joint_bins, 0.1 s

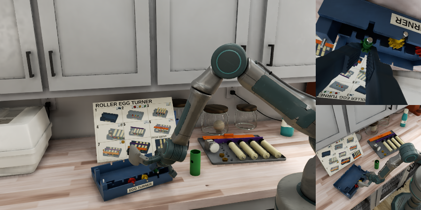R joints -41 47 111 64 -37 -27, 603 315 82, 76 -6 -64, 7 100 0, 14. Torso joints 416. Base. Camera -284 816 648, 83 -50 -26, -52 -85 -2

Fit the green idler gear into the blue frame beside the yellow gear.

128 128 128 127 128 128 1 128 128 128 128
